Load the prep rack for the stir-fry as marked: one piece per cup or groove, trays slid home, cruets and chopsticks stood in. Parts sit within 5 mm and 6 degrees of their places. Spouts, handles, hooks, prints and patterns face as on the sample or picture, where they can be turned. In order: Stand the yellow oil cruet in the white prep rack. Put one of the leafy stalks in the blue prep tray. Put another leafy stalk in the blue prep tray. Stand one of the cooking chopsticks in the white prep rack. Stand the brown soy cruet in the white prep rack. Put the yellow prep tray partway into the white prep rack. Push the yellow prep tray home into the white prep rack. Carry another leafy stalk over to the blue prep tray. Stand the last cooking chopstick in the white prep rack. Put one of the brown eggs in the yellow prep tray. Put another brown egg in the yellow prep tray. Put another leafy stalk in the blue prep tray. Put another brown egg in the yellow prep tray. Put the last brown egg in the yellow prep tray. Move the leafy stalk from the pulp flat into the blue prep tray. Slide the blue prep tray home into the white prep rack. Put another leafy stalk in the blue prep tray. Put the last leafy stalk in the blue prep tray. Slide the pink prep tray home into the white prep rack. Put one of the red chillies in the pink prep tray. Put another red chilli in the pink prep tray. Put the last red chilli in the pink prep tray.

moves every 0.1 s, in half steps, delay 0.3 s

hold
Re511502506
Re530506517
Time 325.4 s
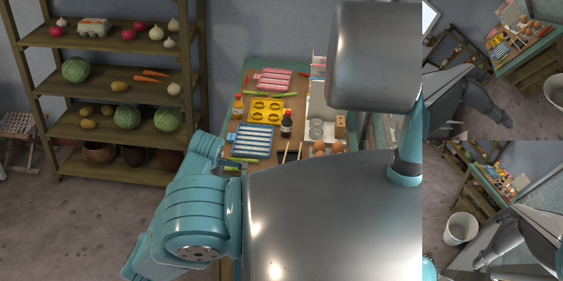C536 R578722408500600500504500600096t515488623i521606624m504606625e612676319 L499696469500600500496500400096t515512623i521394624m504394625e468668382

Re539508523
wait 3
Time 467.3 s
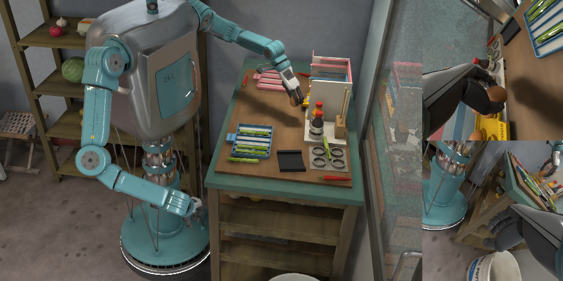C536 R476782514500600500547500588019t515530624i524564625m506564626e406706507 L582736643531594513458501591038t515480624i524427625m506428625e511688711

L594506563500486498500e540490483
L588514558500486500500e544498474
L568524546500488500500
L541534532502492498500
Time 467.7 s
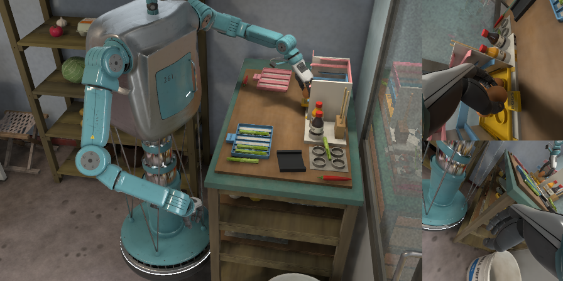C536 R476782514500600500547500588019t515530624i524564625m506564626e405706507 L599736660530594516450501587038t515480624i524427625m506428625e514683713

L517536518502496498500
L505532505
L500518500
hold
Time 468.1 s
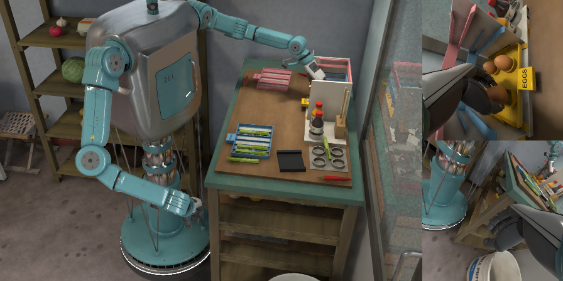C536 R476782514500600500547500588019t515530624i524564625m506564626e405706507 L612742669528594519444500583038t515480624i524427625m506428625e521684708

hold
hold
L500502498t500495500i500503500
Lt500498500i500501500m500501500
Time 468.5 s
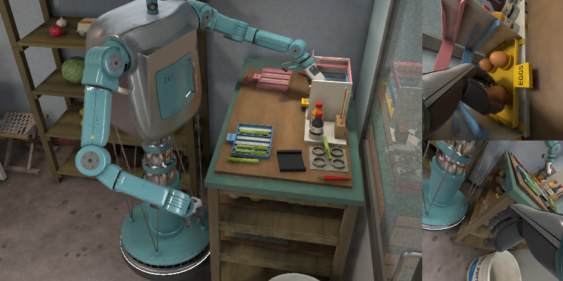C536 R476782514500600500547500588019t515530624i524564625m506564626e405706507 L612745669528594519443500582038t515480624i524427625m506428625e522686706

Lt500501500i500499500m500499500
Li500498500m500498500
Lt501502500i500498500m500498500
Lt501502500i500497500m500497500
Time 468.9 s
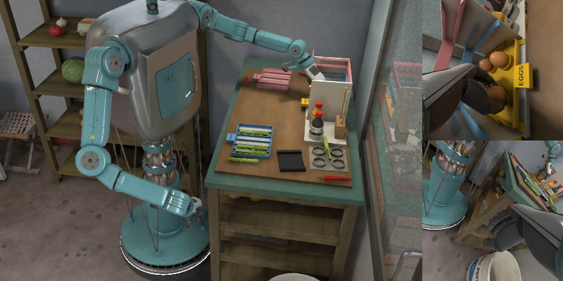C536 R476782514500600500547500588019t515530624i524564625m506564626e405706507 L612746669528594519443500582038t514481624i524427625m506428625e522686706

Lt501505500i500495500m500494500
Li500495500m500494500
hold
Li500498500
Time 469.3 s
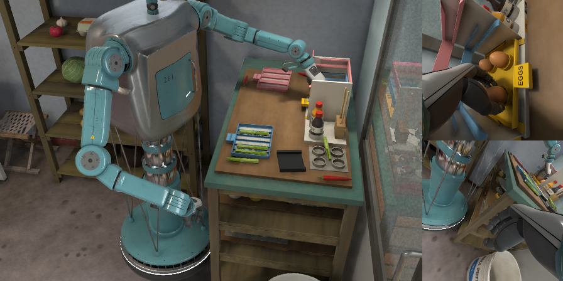C536 R476782514500600500547500588019t515530624i524564625m506564626e405706507 L612746669528594519443500582043t515483624i524424625m506425625e522686706

L498496500
L494482497
L489464492t500496500i500503500m500503500
L487448485498496502500t500491500i500508500m500508500
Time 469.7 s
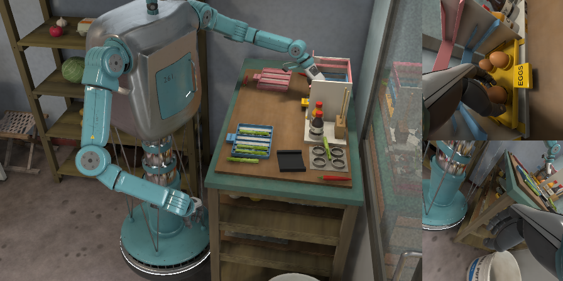C536 R476782514500600500547500588019t515530624i524564625m506564626e405706507 L612746669528594519443500582052t515487624i524420625m506420625e522686706

L486436479494488501500t500498500i500501500m500502500
L489422463487478502500t500495500i500502500m500502500
L492410446484470501500t500499500i500502500m500502500
L494404436480466500500t500496500i500505500m500505500
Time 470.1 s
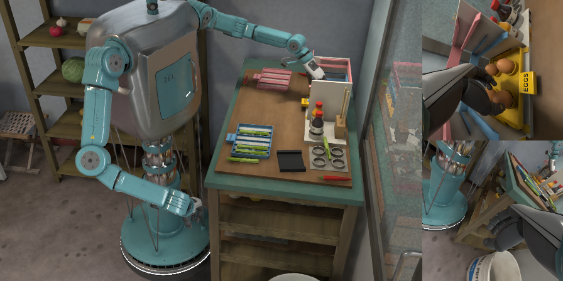C536 R476782514500600500547500588019t515530624i524564625m506564626e405706507 L610737667528594519441501581042t515482624i524425625m506424625e521683709

L495406432480464498500t500496500i500505500m500505500
L493416423480462498500t500496500i500505500m500505500
L493428413478462496500t500499500i500501500m500501500
L495446403479464494500t500496499i500502499m500502499e539544426
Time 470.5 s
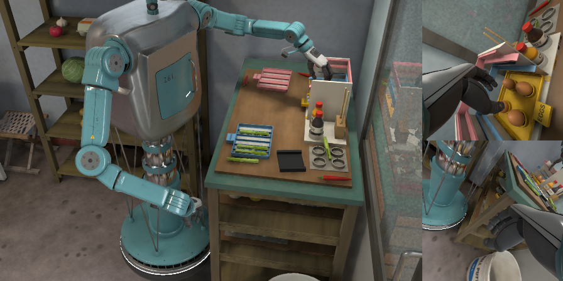C536 R476782514500600500547500588019t515530624i524564625m506564626e405706507 L608717654524596513425510565037t515479624i524427625m506427625e522681709

L494464397481466492500t500499500i500501500m500501500
L491484390482468490500t500498500
L491502388483470491500t500496499i500502500m500503500
L491526390487474491500t500500501i500501500m500500501
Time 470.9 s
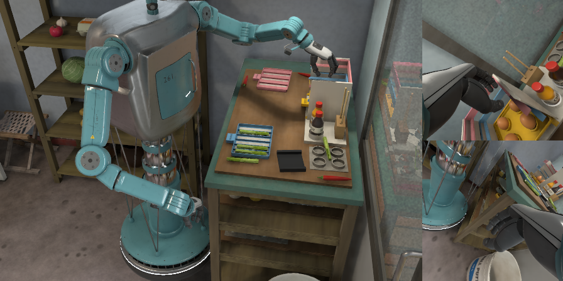C536 R476782514500600500547500588019t515530624i524564625m506564626e405706507 L606704635525597505411521540030t515476624i524431625m506430625e529687698

L492548396489478492500t500501500m500499500
L493570411493484495500i500499500m500499500
L494586425497490495500
L494594436
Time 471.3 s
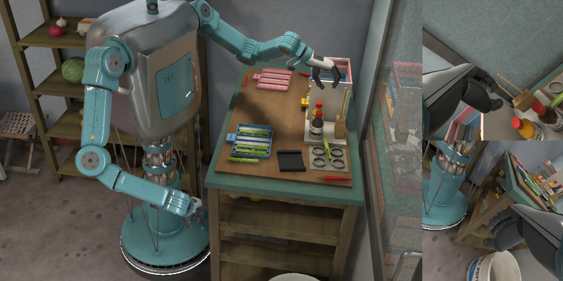C536 R476782514500600500547500588019t515530624i524564625m506564626e405706507 L605706611531595500406530517027t515474624i524432625m506432625e534698675

L495598444498498498500e475524460
L497600455e478520467
L499598465498498498500e477518471
L500580482
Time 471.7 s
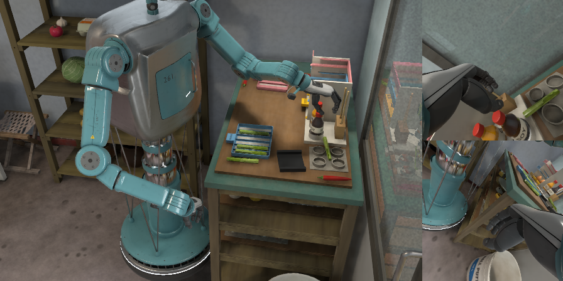C536 R476782514500600500547500588019t515530624i524564625m506564626e405706507 L604724595533594500406533510029t515476624i524431625m506431625e530706660

L501554494
L500528500
L500510502
hold
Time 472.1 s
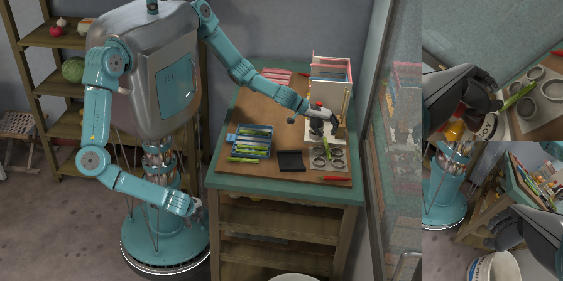C536 R476782514500600500547500588019t515530624i524564625m506564626e405706507 L603743588534594500406534508029t515476624i524431625m506431625e525709653

hold
hold
L500506502504498501500
L502512502506496501500
L502518502506496499500
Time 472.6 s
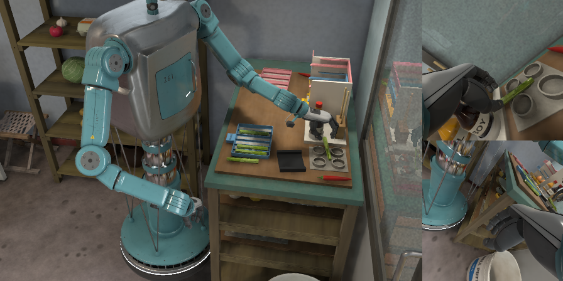C536 R476782514500600500547500588019t515530624i524564625m506564626e405706507 L603746588534594500406534508029t515476624i524431625m506431625e524710653

L502522502506496499500
L502524502
L500520502
L498514502
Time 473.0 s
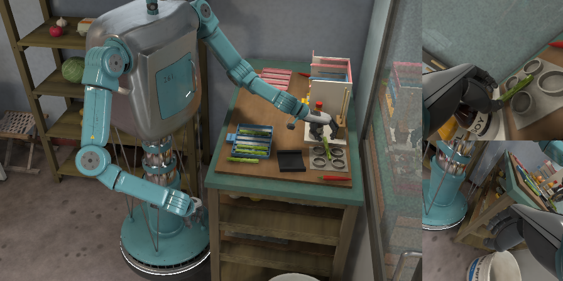C536 R476782514500600500547500588019t515530624i524564625m506564626e405706507 L604748589534594504406534507029t515476624i524431625m506431625e524710651

L500504500t500498500i500502500m500503500
L500500498t500496500i500504500m500505500
L500500498
Lt500496500i500504500m500505500
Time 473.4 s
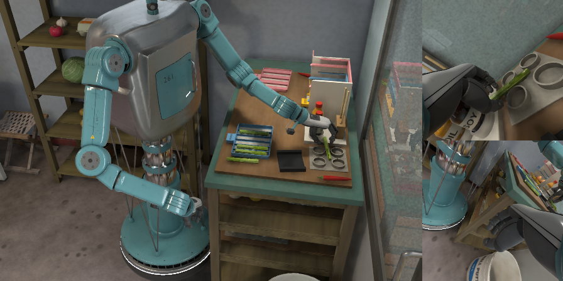C536 R476782514500600500547500588019t515530624i524564625m506564626e405706507 L604752590534594506406534507029t515476624i524431625m506431625e523711650

Lt500497500i500504500m500505500
Lt500497500i500504500m500505500
Lt500497500i500504500m500505500
Lt500497500i500504500m500499500
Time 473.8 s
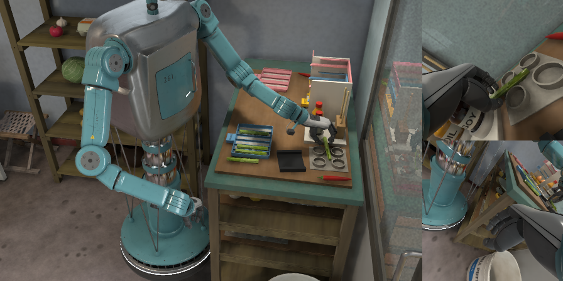C536 R476782514500600500547500588019t515530624i524564625m506564626e405706507 L604752589534594506406534507021t515472624i524435625m506436625e523710650

Lt500497500i500504500m500499499
Lt500501500i500502500
Lt500498499m500504499
Lt500493498i499503499m500506499
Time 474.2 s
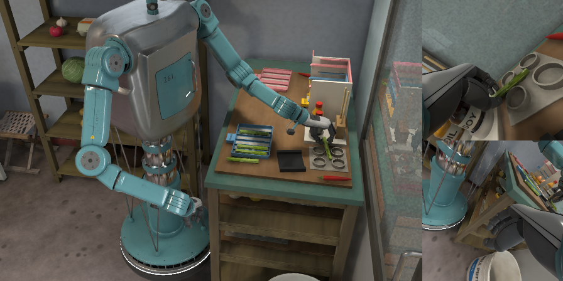C536 R476782514500600500547500588019t515530624i524564625m506564626e405706507 L604752589534594506406534507014t516469624i524440625m506440626e523710650

hold
hold
Li499503499
hold
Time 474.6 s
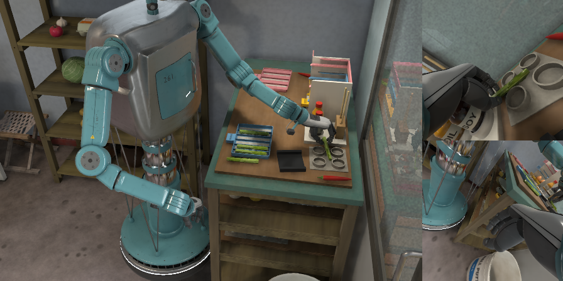C536 R476782514500600500547500588019t515530624i524564625m506564626e405706507 L604752589534594506406534507011t516467624i524441625m506442625e523710650

L500498500
L500486500i500503499
L500474500
L500470500
L498470500
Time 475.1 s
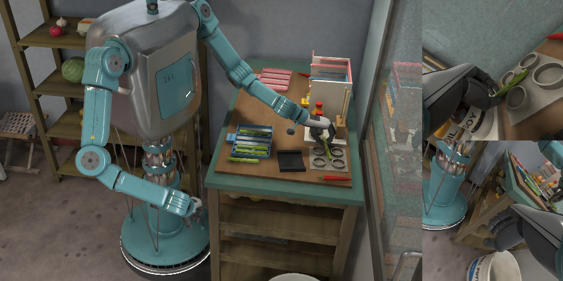C536 R476782514500600500547500588019t515530624i524564625m506564626e405706507 L604752589534594506406534507011t515467624i523441625m506442625e523710650

L485456493
L466446487
L441456490t500494498m500505498e488508510
L420478505e475518524
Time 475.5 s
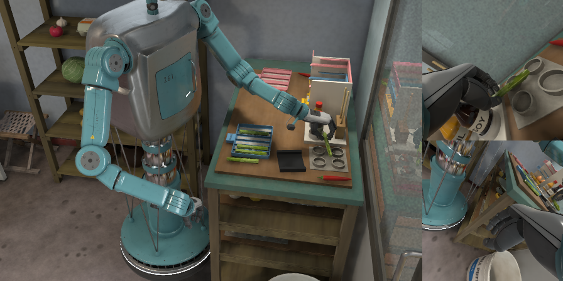C536 R476782514500600500547500588019t515530624i524564625m506564626e405706507 L603746589534594506406534507010t515467624i524441625m506442625e524710651

L413502536e460524549
L414518565502498502500e451524572
L421522582500492510500e452516578
L429524592498486518500e457508575
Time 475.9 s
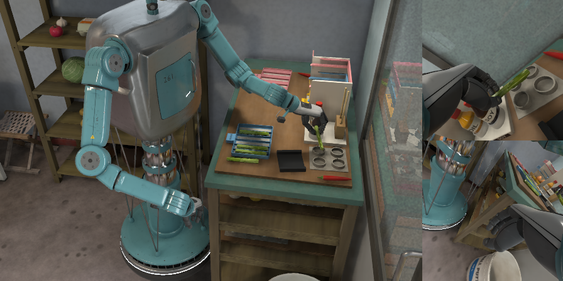C536 R476782514500600500547500588019t515530624i524564625m506564626e405706507 L591737588534594505406534507010t515467624i524441625m507442625e521712654

L440520598497480528500
L445518601495474536500
L451514605494470542500
L455514605491466545500
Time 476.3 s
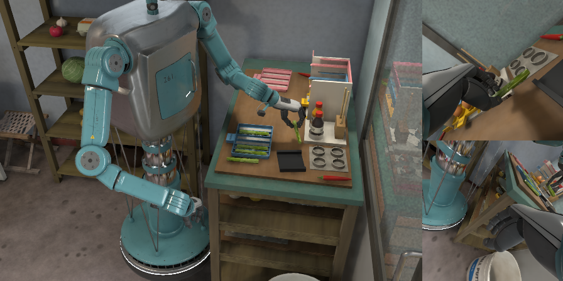C536 R476782514500600500547500588019t515530624i524564625m506564626e405706507 L574741604528596506404528502010t515467624i524442625m507443625e511716670

L458516602487464546500
L461522594483462546500e462492539
L464530581481464543500
L472536562482468537500
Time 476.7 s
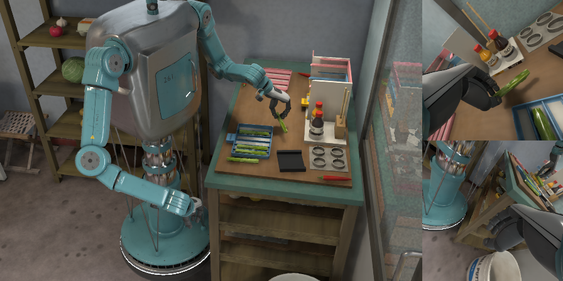C536 R476782514500600500547500588019t515530624i524564625m506564626e405706507 L562745626498600503402499481010t515467624i524442625m507443625e503715681

L481536535487478524500
L491532513494490511500
L497520504
hold
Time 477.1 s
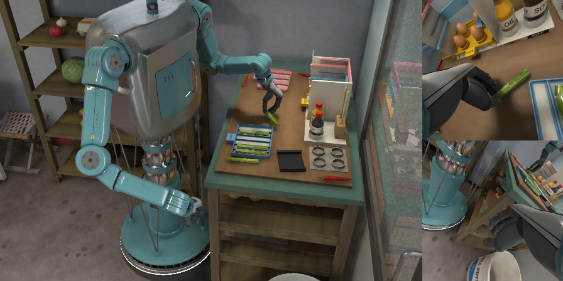C536 R476782514500600500547500588019t515530624i524564625m506564626e406706507 L553750643468594485416465459010t515467624i524442625m507443625e494714688

L500500500500500500500
hold
hold
hold
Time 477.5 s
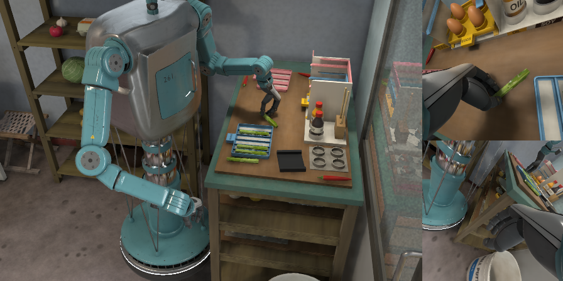C536 R476782514500600500547500588019t515530624i524564625m506564626e406706507 L551755644464591481419459457010t515467624i524442625m507443625e492715688

L502504500
L504508501t501495499i500501500m499504499
L504506503505500493500t500498500m500501500
L506500503509500485500t500501500i500499500m500499500
L506498503507500485500t500501500i500499500
L507498504507500487500t500502500i500497500m500498500
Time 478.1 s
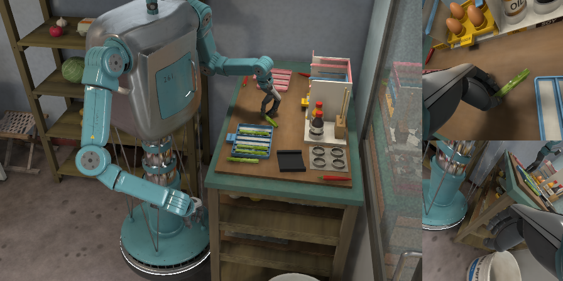C536 R476782514500600500547500588019t515530624i524564625m506564626e406706507 L552755644464591481420459457010t515467624i524442625m507442625e492715687

L507496505506500489500t500502500i500497500m500498500
L507496504504500491500t500506500i500493500m500493500
L506494503504500491500i500493500m500492500
L504492503506500489500
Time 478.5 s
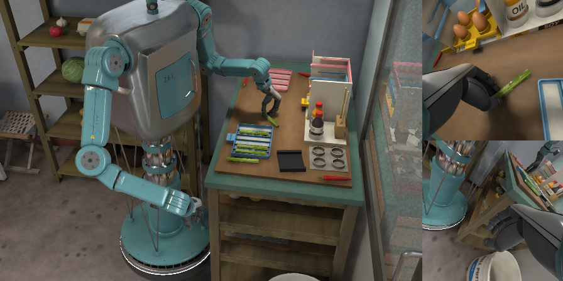C536 R476782514500600500547500588019t515530624i524564625m506564626e406706507 L554756645474595486416470455013t515469624i524440625m507441625e490715688

L502490500506500489500
L502488500506500489500
L502492500
hold
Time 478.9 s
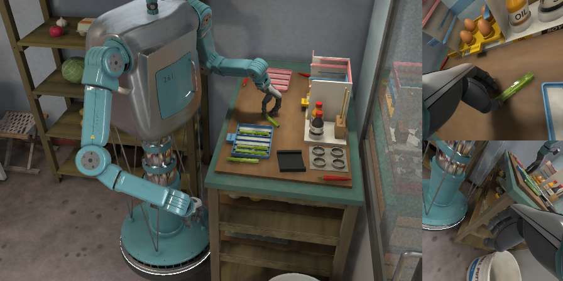C536 R476782514500600500547500588019t515530624i524564625m506564626e406706507 L555754646481598490414479454026t515474624i524433625m507433625e490714689

hold
hold
L500498500500510500500t500499500m500501500
L498498498500522500500t500495500i500502500m499503499
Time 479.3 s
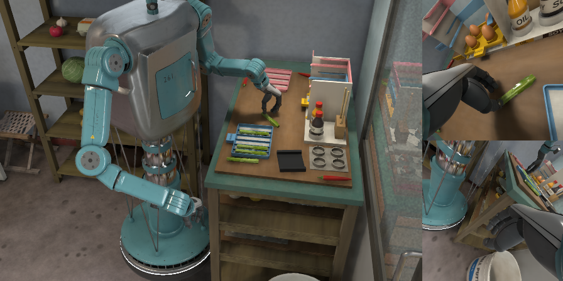C536 R476782514500600500547500588019t515530624i524564625m506564626e406706507 L556753646486599493413484453028t515475624i524432625m507432625e489714690

L499496496500536502500t500499500i500501500m500501500
L499494496499548504500t500496499i500502499m500503499e515470546
L499494496499554504500t500501500i500501500m500499500
L497496495499556504500
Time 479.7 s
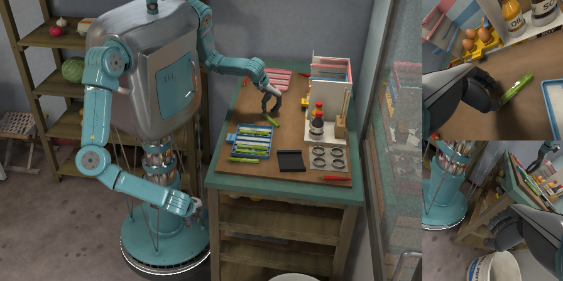C536 R476782514500600500547500588019t515530624i524564625m506564626e406706507 L555752646485599494408484463024t515473624i524433625m506434625e489713692

L499496494500558502500i500499501
L499496494500558502500
L499496496499558504500
L498496498501558504500
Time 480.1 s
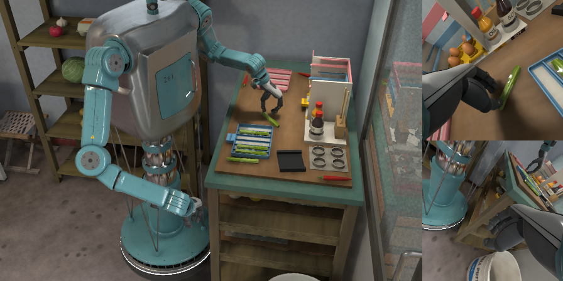C536 R476782514500600500547500588019t515530624i524564625m506564626e406706507 L555751645481598501402481503024t515472624i524434625m506434625e493706701

L498496498501556504500
L499496496502556502500
L497496495502558502500
L497496495502558502500
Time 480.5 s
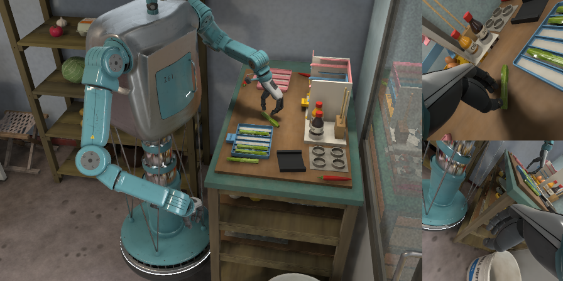C536 R476782514500600500547500588019t515530624i524564625m506564626e405706507 L555750645481598511413479544025t515473624i524433626m506433625e499697709

L499494496502558502500
L497494495502558502500
L497496495504556503500
L497496495504556503500
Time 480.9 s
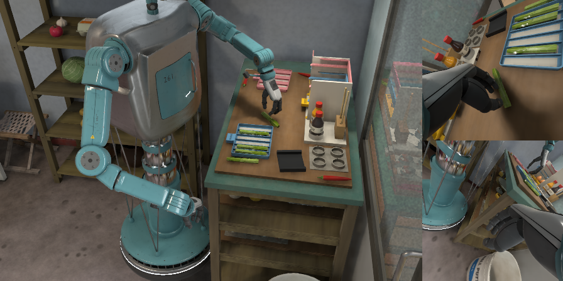C536 R476782514500600500547500588019t515530624i524564625m506564626e405706507 L554749644486597519440477577025t515473624i524433626m506433625e508687714

L497494495502558500500
L496496497502558500500
L496496497504558501500
L496496497504558501500
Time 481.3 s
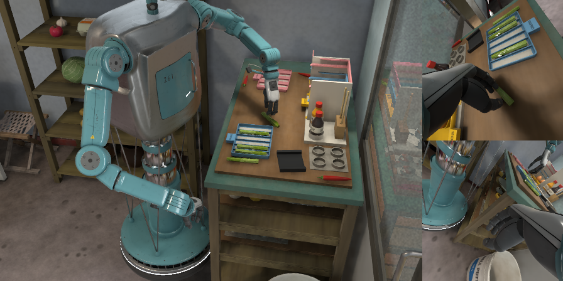C536 R476782514500600500547500588019t515530624i524564625m506564626e405706507 L554748643494597525478474594025t515473624i524433626m506433625e516679714

L496496497504558501500
L494496497502558498500
L496496499502558498500
L496498499504558499500
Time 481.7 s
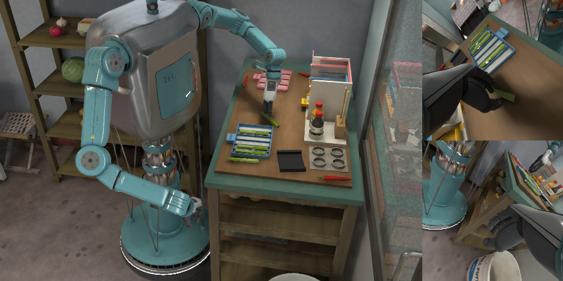C536 R476782514500600500547500588019t515530624i524564625m506564626e405706507 L553747643506596528520472594025t515473624i524433626m506433625e522678711

L496500499504558499500
L496502499502558498500
L498504500502556498500
L498506502502552498500
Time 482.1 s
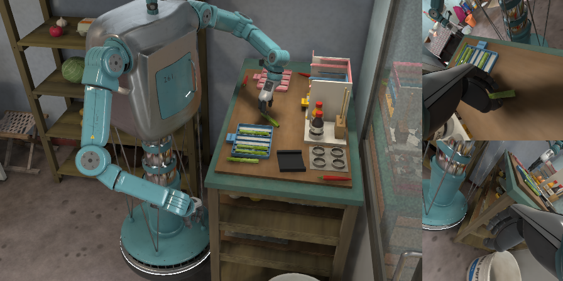C536 R476782514500600500547500588019t515530624i524564625m506564626e405706507 L553747642519595525557469576025t515473624i524433626m506433625e525680707

L500512502500536498500
L500516500500520500500
L500512500500508500500
hold
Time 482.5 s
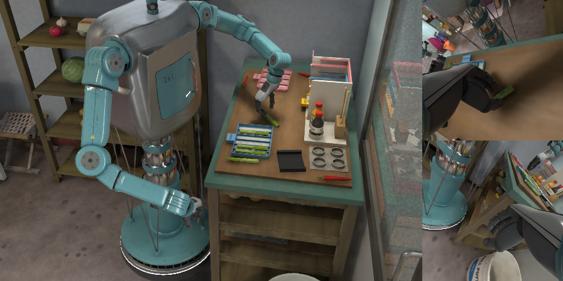C536 R476782514500600500547500588019t515530624i524564625m506564626e405706507 L553748642528595516582467547025t515473624i524433626m506433625e528682703

hold
hold
L498514498502498498500
L498526498503494496500
L498528498
